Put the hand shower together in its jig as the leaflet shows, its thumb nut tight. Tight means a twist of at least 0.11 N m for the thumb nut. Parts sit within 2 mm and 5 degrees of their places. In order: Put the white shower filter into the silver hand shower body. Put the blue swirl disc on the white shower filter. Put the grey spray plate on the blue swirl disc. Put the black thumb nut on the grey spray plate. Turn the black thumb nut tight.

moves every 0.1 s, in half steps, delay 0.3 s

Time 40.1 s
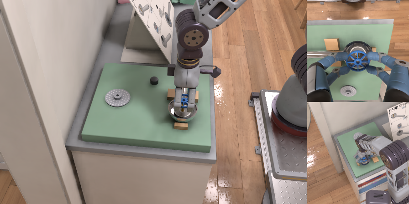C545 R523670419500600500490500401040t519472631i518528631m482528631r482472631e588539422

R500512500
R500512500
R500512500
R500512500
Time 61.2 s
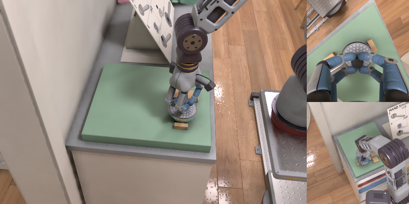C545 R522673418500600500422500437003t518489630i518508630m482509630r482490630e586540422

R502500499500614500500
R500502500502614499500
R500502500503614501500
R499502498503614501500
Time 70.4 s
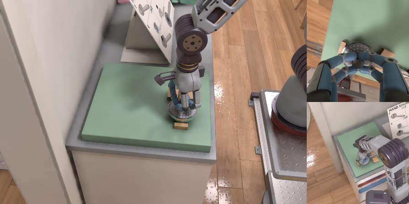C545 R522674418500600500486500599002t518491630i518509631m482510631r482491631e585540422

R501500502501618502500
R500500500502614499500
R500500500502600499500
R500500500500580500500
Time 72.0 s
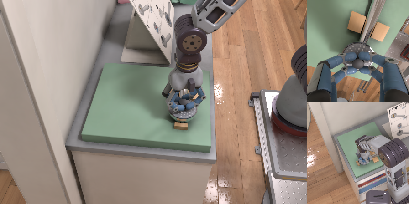C545 R522674419500600500596500528004t518490630i518510631m482511631r482490631e585540422

R500500500499416498500t500496500i500505499r500496499
R500500500499396498500t500499500m500502500
R500502500497384499500i500501500m500499500
R500500500498380501500m500499499
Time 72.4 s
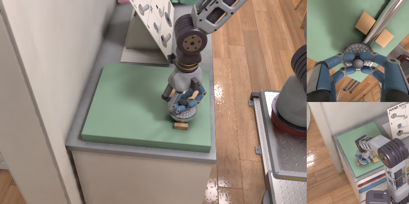C545 R522674419500600500579500562014t518484631i518514631m482516631r482486631e585540421

R500500500498380501500m500499499
R500500500500382500500
R500500500499382498500
R500500500499380498500
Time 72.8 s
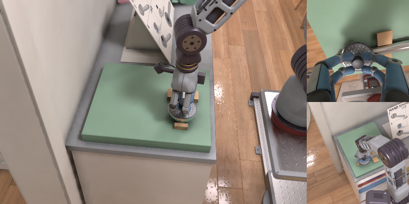C545 R522674418500600500510500600014t518485630i518515631m482515631r482485630e585540422

R500500500497380499500
R500500500498382501500
R500500500498382501500
R500500500500380500500r500501500
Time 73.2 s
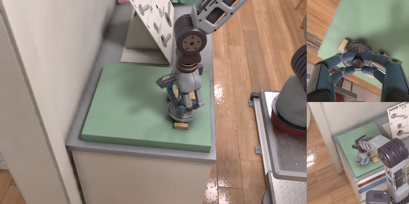C545 R522674418500600500434500575014t518485630i518515631m482515630r482485630e585540421

R500500500499380498500
R500500500499382498500
R500500500499382498500
R500500500498380501500
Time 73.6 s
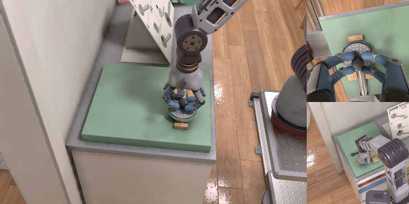C545 R522674418500600500400500502014t518485630i518515631m482515630r482485630e585540421

R500500500498380501500
R500500500500382500500
R500500500500382500500
R500500500499380498500
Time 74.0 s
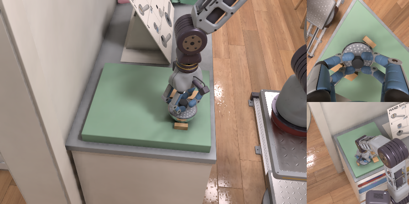C545 R522674419500600500430500428014t518485630i518515631m482515630r482486630e585540422

R500500500499380498500
R500500500499382498500
R500500500498382501500
R500500500498382501500
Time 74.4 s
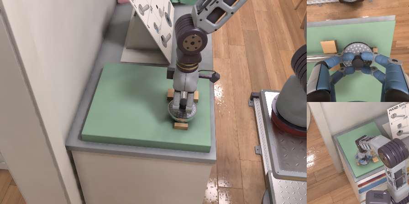C545 R522674419500600500495500400014t518485630i518515631m482515630r482486630e585540422

R500500500500380500500
R500500500500384500500
R500500500500400500500
R500500500500422500500
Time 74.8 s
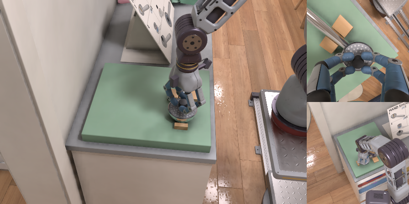C545 R522674419500600500576500435014t518485630i518515631m482515630r482486630e585540422

R500500500500454500500
hold
R500500500500496500500
hold
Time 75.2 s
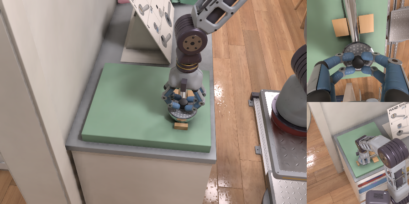C545 R522674418500600500599500486014t518485630i518515631m482515630r482486630e585540421

hold
R500500500500504500500t500503500i500496500m500497500r500503500
R500500500500508500500t500505500i500495500m500495500r500505500
R500500500500510500500i500495500
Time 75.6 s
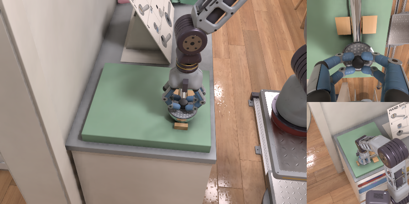C545 R522674418500600500599500487014t518485630i518515631m482515630r482486630e585540421

R500500500500512500500t500504500i500495500m500495500r500505500
R500500500500514500500t500499500i500494499m500498500r500505500
R500500500500520500500t500498500i500499499m500501500r500505500
R500500500500538500500t500501499i500497498m500497499r500502499
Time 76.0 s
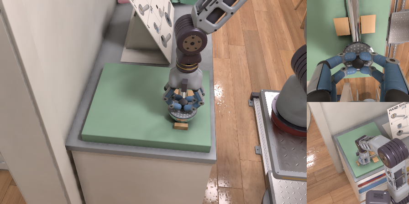C545 R522674418500600500598500481005t518490631i518511631m482511631r482490631e585540421

R500500500500558500500m500496498r500502498
R500500500500584500500t500503499i500496498r500502498
R500500500500604500500m500496498
R500500500500616500500
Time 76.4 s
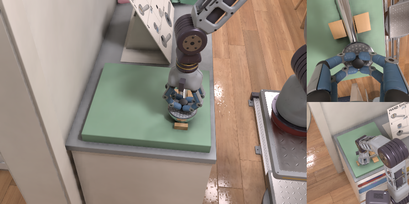C545 R522674418500600500593500463005t518489631i518510631m482510631r482492631e585540422

R500500500502618499500t500502499i500496498
R500500500502618499500
R500500500502618499500
R500500500501618502500
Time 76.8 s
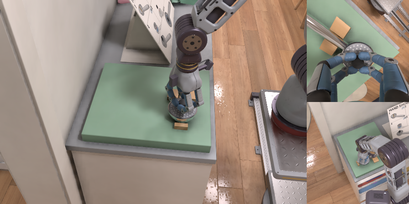C545 R522674418500600500546500411003t518490631i518509631m482509631r482492631e585540422

R500500500501618502500
R500500500501618502500
R500500500500620500500
R500500500500620500500
